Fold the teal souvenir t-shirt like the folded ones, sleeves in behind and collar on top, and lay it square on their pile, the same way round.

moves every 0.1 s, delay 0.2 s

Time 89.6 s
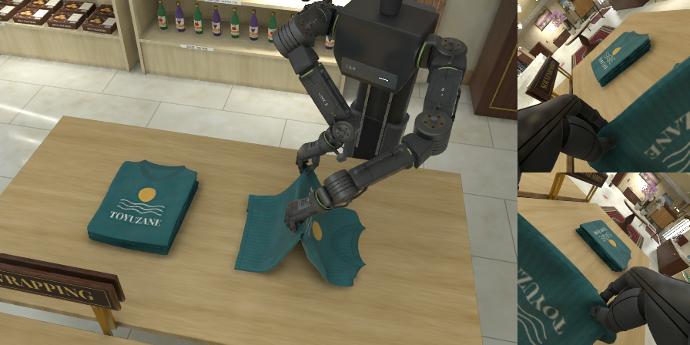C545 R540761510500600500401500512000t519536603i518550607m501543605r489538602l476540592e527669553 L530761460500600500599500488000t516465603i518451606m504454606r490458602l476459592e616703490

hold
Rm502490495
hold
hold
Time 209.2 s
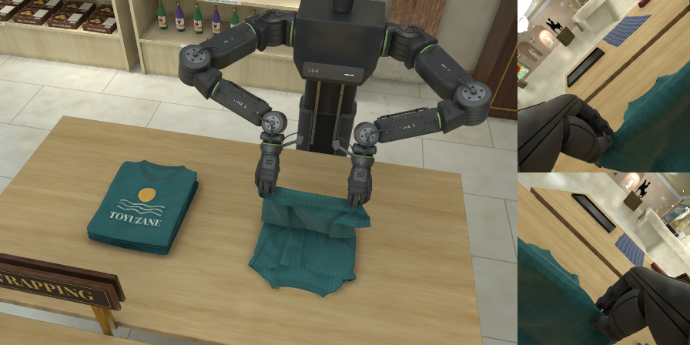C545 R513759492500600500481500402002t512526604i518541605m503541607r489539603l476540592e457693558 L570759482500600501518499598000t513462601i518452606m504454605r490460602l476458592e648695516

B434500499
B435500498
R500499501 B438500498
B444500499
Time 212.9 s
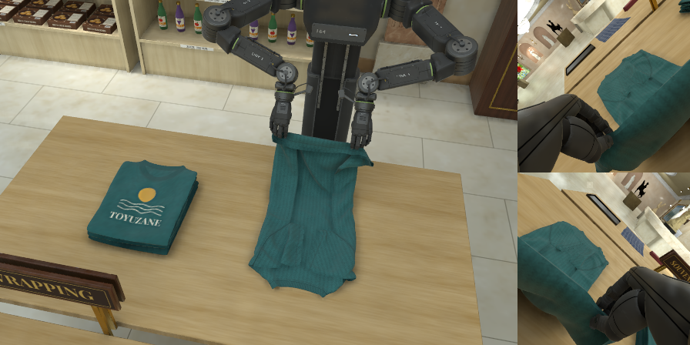C545 R525762554500600499481499402002t512526604i518541605m503541607r489539603l476540592e468695618 L582762543500600500519500598000t513462601i518452606m504454605r490460602l476458592e660697575

R503516514499499500500 L503516514
R503517514 L503517514
R502517513 L503517514499500501500
R502517513499500500500 L503517514e500509502
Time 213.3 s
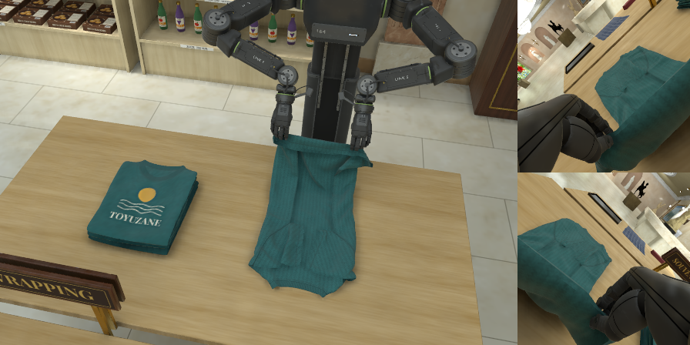C545 R526767558500600499481499402002t512527604i518541605m503541607r489539603l476540592e468699619 L583768548500600499518501598000t513462601i518452606m504454605r490460602l476458592e660701575

R503516513 L503517514
R503517513e501507500 L503517514499500500500
R503517513 L503517514
R503517513499500500500 L503517513499500500500
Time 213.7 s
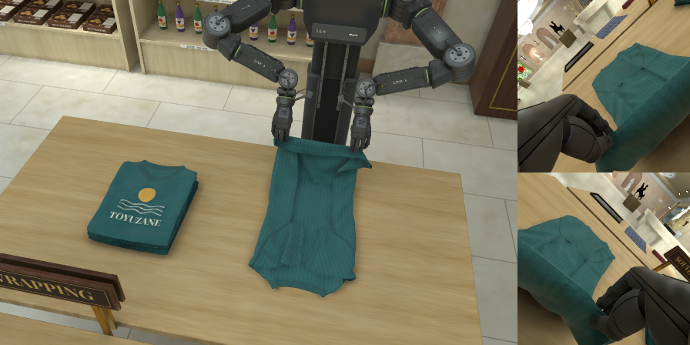C545 R527773562500600498481498402002t512527604i518541605m503541607r489539603l476540592e468703620 L584773552499600498518502598000t513462601i518452606m504454605r490460602l476458592e661704576

R503517513 L503518513
R503517513 L503518513499500500500
R503517513 L503518513
R503517513 L502517513
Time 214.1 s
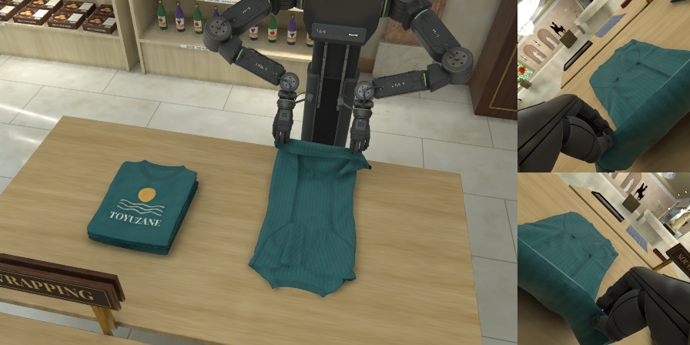C545 R528779566500600497481497402002t512527604i518541605m503541607r489539603l476540592e469706620 L585779556499600497518503598000t513462601i518452606m504454605r490460602l476458592e661708577

R502518512 L502517513e497510502
R502518512 L502518513e497510502
R502518512499500500500 L502518512499500500500e497510502
R502518513 L502518512
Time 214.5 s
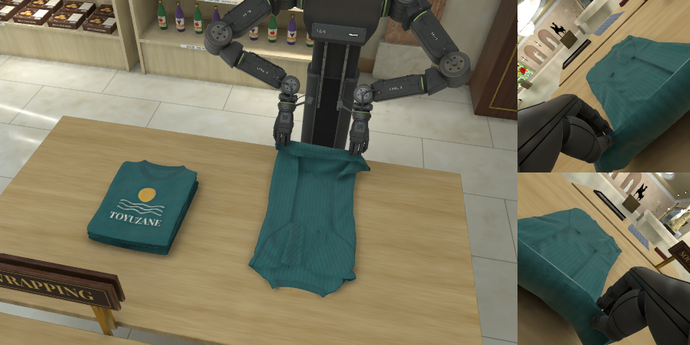C545 R529785570500600497481497402002t512527604i518541605m503541607r489539603l476540592e469710621 L586786560500600497518503598000t513462601i518452606m504454605r490460602l476458592e661713578

R502518512 L502518512
R502518513 L502518512
R502518512 L502518513
R502518512e504510501 L502518512
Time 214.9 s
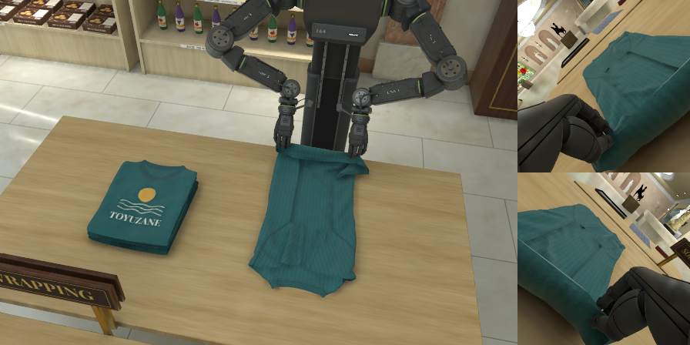C545 R530791574500600496481496402002t512527604i518541605m503541607r489539603l476540592e470715622 L587792564500600496518504598000t513462601i518452606m504454605r490460602l476458592e660716579

R501518511e504510501 L502518512499500500500
R501517511499500500500e504510501 L502517511
R501515510 L501515510
R501513510 L501513509
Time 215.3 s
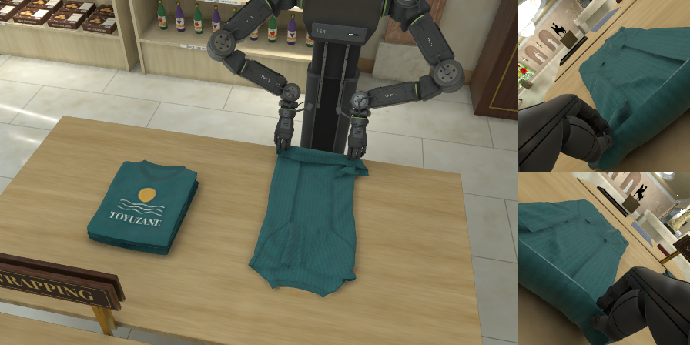C545 R530798577500600496481496402002t512527604i518541605m503541607r489539603l476540592e471718623 L588798567500600496518504598000t513462601i518452606m504454605r490460602l476458592e659721581

R501511508 L501511507
R501509506 L501509506
R501506504 L501506504e497502500
R501504503 L501504503
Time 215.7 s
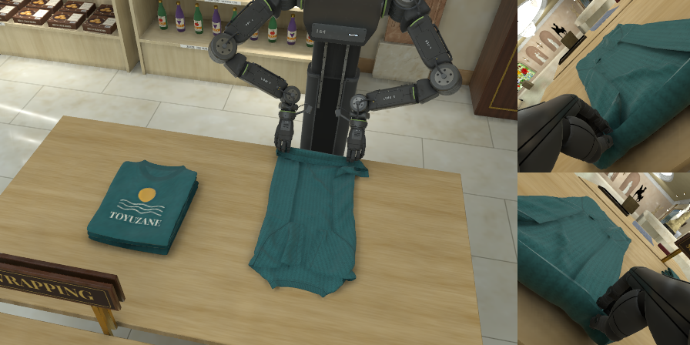C545 R531802580500600495482495402002t512527604i518541605m503541607r489539603l476540592e472722623 L588803570500600495518505598000t513462601i518452606m504454605r490460602l476458592e659724582

hold
hold
hold
hold
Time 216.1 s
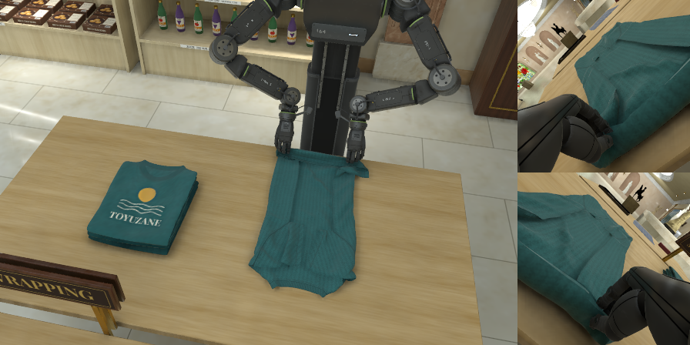C545 R531804581500600495481495402002t512527604i518541605m503541607r489539603l476540592e473723624 L589805571500600495518505598000t513462601i518452606m504454605r490460602l476458592e658725583

R500499502t505534484i497479489 L500499502t504476486i499520490
R500499503501500500500t503524490i498490495m501497496r499507501l498506501 L500499503501500500500t502487494i499511495m500501498r499492501l498493501
R500499504t501501499i500512501m500516499r499519502l497520502 L500499504t500511502i500492500m499486501r499482502l498479502
R500499504502500500500t500482501i501526501m500528500r500529500l500529500 L501499504502500500500t500529503i500483500m499476500r499474501l500472500
R501499504t501477501i502527500m501525500r501523499l502526499 L501499504t500534503i500477500m500478500r500480500l501479499
R501499504502500500500t500478500i501520499m501515499r502512498l503516498 L501499504502500500500t500525501r501489499l501489498
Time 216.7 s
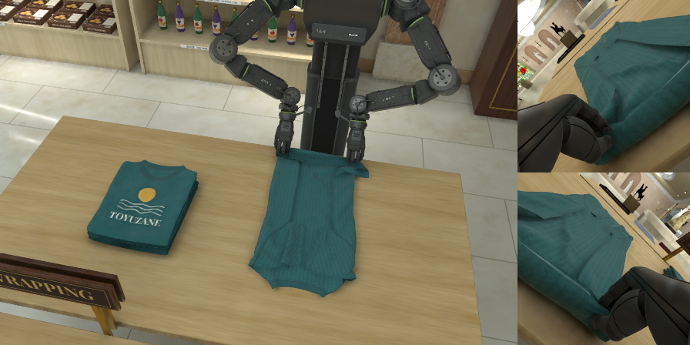C545 R531804582500600496482496402008t512528604i516547606m503549606r488550604l474551594e473723624 L589805572500600496518504598003t513464602i517449605m503447605r489449604l474445594e658725583

R501499504502500500500t500491499m501507498r501508499l502507498 L501499504t500510500i500491500r501492499l502494499
R501499504502500500500m500503499 L501499504502500500500m500498500
R500499504502500500500t500501500 L501499504
R500499504l500501500 L500499504502500500500
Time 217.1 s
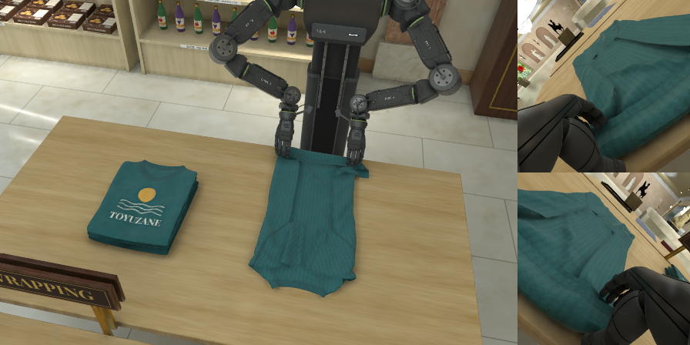C545 R532804583500600498482498402052t513506604i518571605m504570605r489570603l477572592e472723624 L589805573500600498518502598052t513493604i517428606m504429605r489431603l476428592e658725583

R500499504502499500500 L500499504502500500500i500500499
R501499504 L500499504502500500500
R501499504502500500500 L501499504
R501499504502500500500 L501499504502500500500
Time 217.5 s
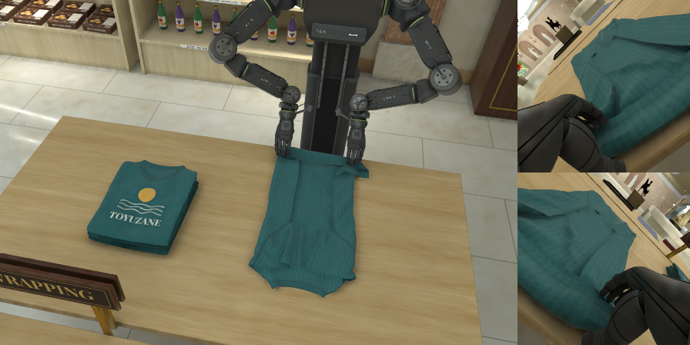C545 R532804584500600501482501402052t513507604i518571605m503571605r489572602l477574592e472722624 L589805574500600500518500598052t513493605i517428605m503429605r489429603l477427592e659725583

R501499504 L501499504
R501498504502500500500 L501498504502500500500
R501494505502500500500 L501495505502500500500
R501489506503500500500 L501489506503500500500
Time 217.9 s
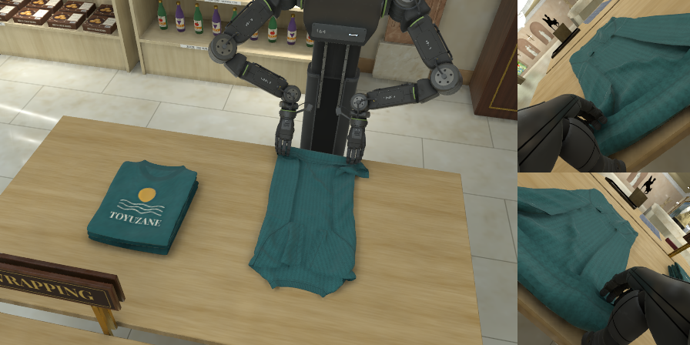C545 R532804585500600503482503402052t513507604i518572605m503571605r489572602l477574592e472722624 L589805575500600502518498598052t513493605i517428605m503429605r489429603l477427592e659724583

R501482506e495488498 L501483506e503489496
R501477505503500499500e494485498 L501477505503500499500
R500471502e493482498 L500471502
R500467498e493481498 L500466499
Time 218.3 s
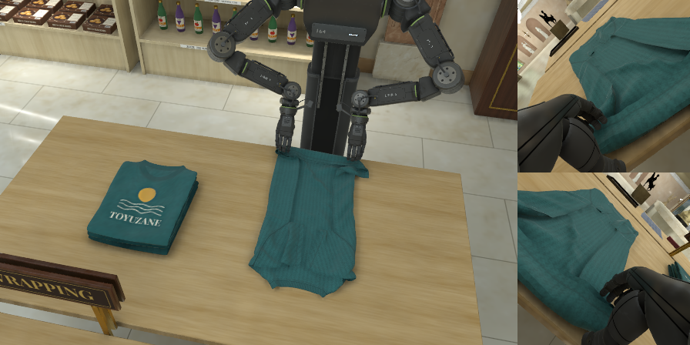C545 R532800587500600505482505402052t513507604i518571605m503571605r489572602l477574592e471720624 L590801577500600505518495598052t513493605i517428605m503429605r489429603l477427592e660723582

R499462494e493478497 L499462494
R499459490 L499459490
R498457487 L498457487e503467490
R498456485 L498456485e498458487
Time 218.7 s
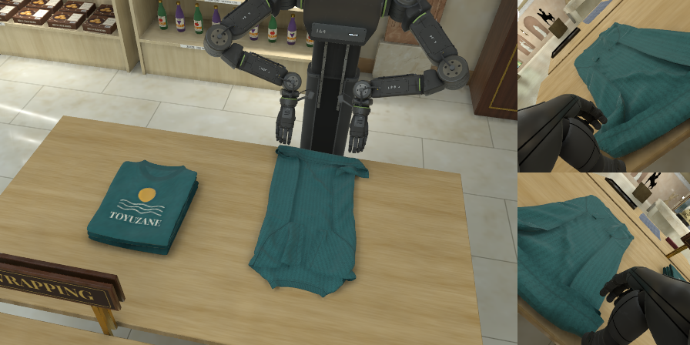C545 R532789586501600507482507402052t513507604i518571605m503571605r489572602l477574592e468714624 L589789576501600507518493598052t513493605i517428605m503429605r489429603l477427592e662717580

R498456483 L497456483e494449485
R498457483e498469494 L497458483e494446487
R498460483e500466492 L498460483e497455494
R498463484e501466493 L498463484e498459495
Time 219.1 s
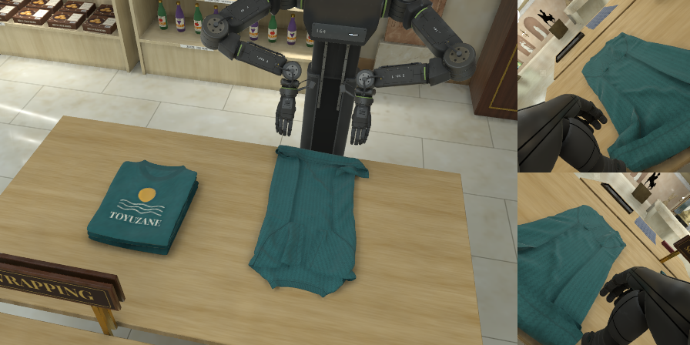C545 R531774581501600507482507402052t513507604i518571605m503571605r489572602l477574592e466705623 L588775570501600507518493598052t513493605i517428605m503429605r489429603l477427592e662704577

R499468486e502470494 L499468486e497464498
R499473488e502473494 L499473488e496469499
R499480491e502478498 L499480491e498479500
R499486494 L499486495e500489501
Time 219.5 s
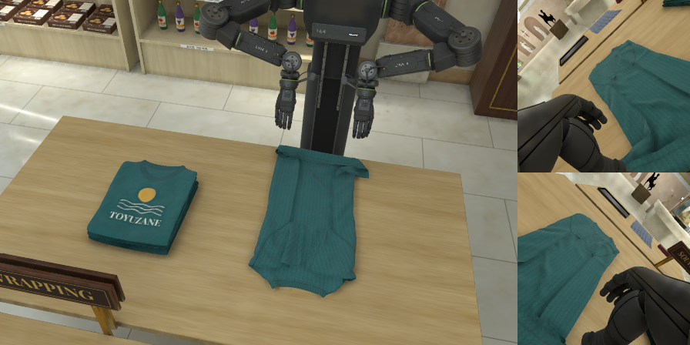C545 R530762575501600507482507402052t513507604i518571605m503571605r489572602l477574592e466694621 L588763565501600507518493598052t513493605i517428605m503429605r489429603l477427592e661689575

L499492498
R500496499
L500498500
hold
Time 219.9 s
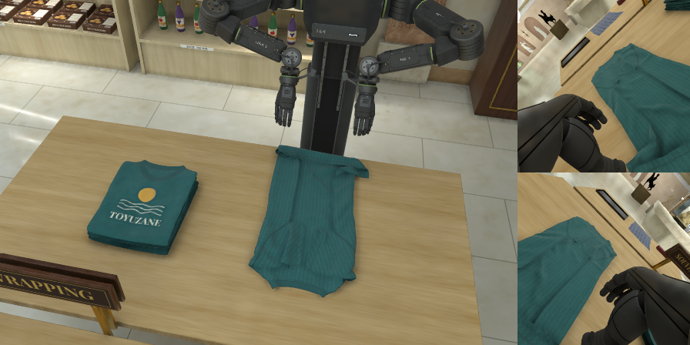C545 R530758573501600507482507402052t513507604i518572605m503571605r489572602l477574592e466689620 L587759563501600507518493598052t513493605i517428605m503428605r489429603l477427592e661684575

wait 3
L500500501
hold
hold
B502500500
B508500500
B516500500
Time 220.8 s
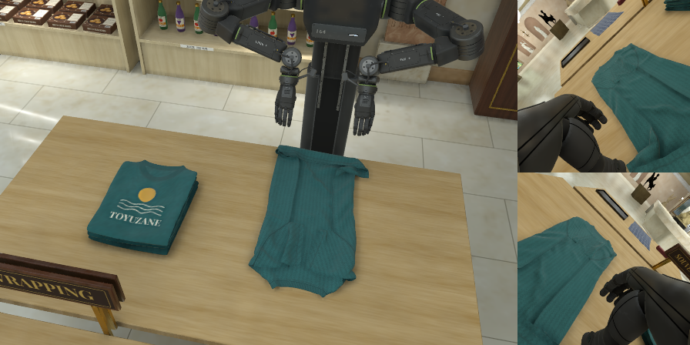C545 R530758573501600507482507402052t513507604i518571605m503571605r489572602l477574592e466689620 L587759563501600507518493598052t513493605i517428605m503428605r490429603l477427592e661684575

L500501498 B525500500
B533500500
B539500500
B545500500
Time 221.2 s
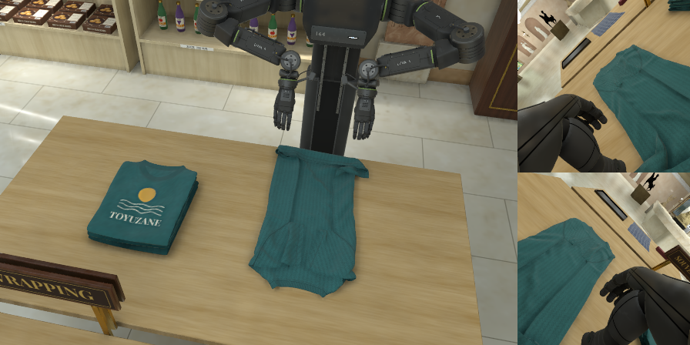C545 R528758565501600507482507402052t513507604i518572605m503571605r489572602l477574592e465689614 L585758555501600507518493598052t513493605i517428605m503429605r489429603l477427592e659684569

B549500500
B552500500
B554500500
B555500500
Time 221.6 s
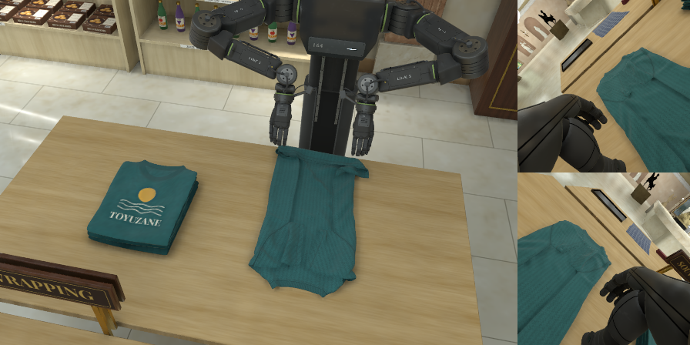C545 R524758546501600507482507402052t513507604i518572605m503571605r489572602l477574592e461689596 L581759535501600507518493598052t513493605i517428605m503428605r489429603l477427592e656684550

B553500500
B551500500
B547500500
B542500500
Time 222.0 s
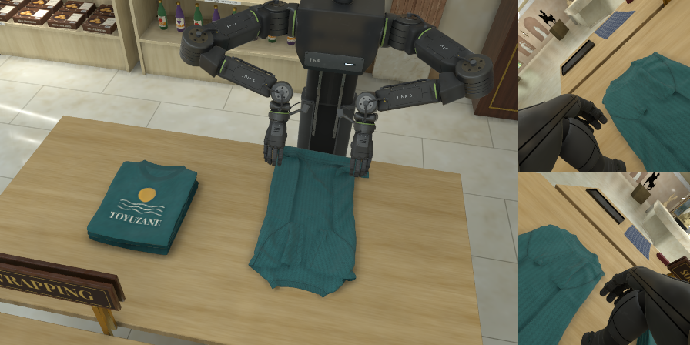C545 R519758522501600507482507402052t513507604i518572605m503571605r489572602l477574592e456689573 L576759512501600507518493598052t513493605i517428605m503428605r489429603l477427592e651684528

B535500500
B529500500
B521500500
B512500500
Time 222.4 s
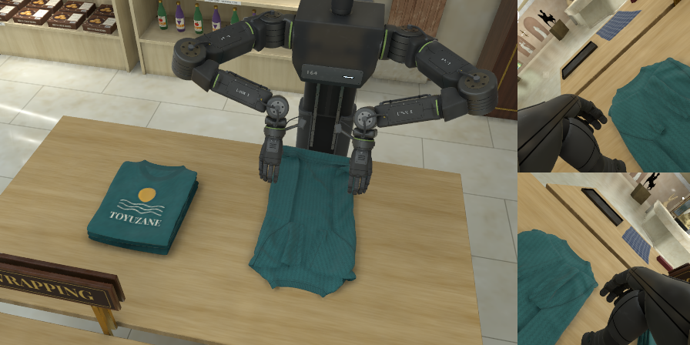C545 R515758506501600507482507402052t513507604i518572605m503571605r489572602l477574592e452689555 L573759495501600507518493598052t513493605i517428605m503428605r489429603l477427592e647684510

hold
hold
hold
hold
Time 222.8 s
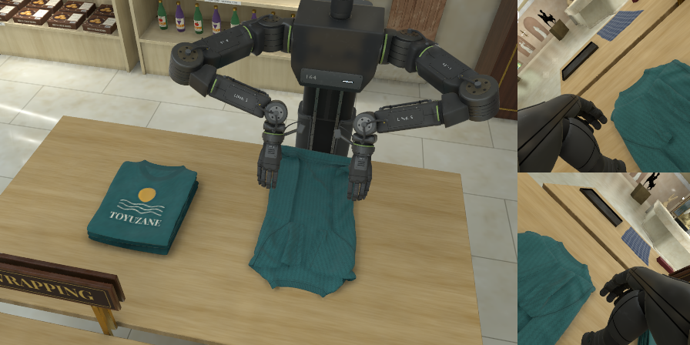C545 R515758501501600507482507402052t513507604i518572605m503571605r489572602l477574592e451689549 L572759491501600507518493598052t513493605i517428605m503428605r489429603l477427592e646684504

hold
hold
hold
hold
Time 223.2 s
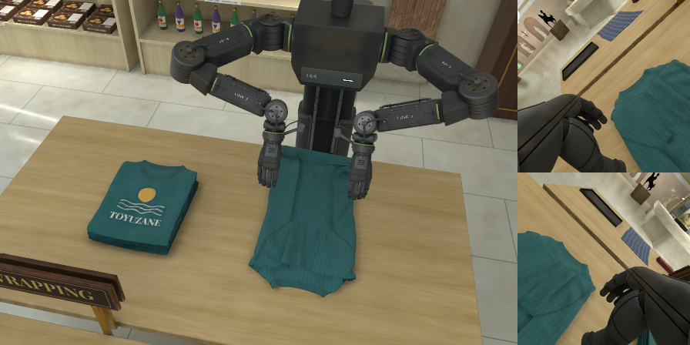C545 R515758502501600507482507402052t513507604i518572605m503571605r489572602l477574592e451689549 L572759491501600507518493598052t513493605i517428605m503428605r489429603l477427592e646684504

R500499502t500502500i500499500m500499500r500499500l500499500 L500500502t500499500i500502500m500501500r500501500
R499500501500499500500t500505500i500495500m500495500r500495500l500495500 L500501500500502500500t500495500i500506500m500505500r500505500l500503500
R498500500500498500500t500502500i500499500m500499500 L499502498500503500500
R498501499500497500500t500511500i500495500m500497500 L498503497500505500500t500499500i500501500m500501500l500504499
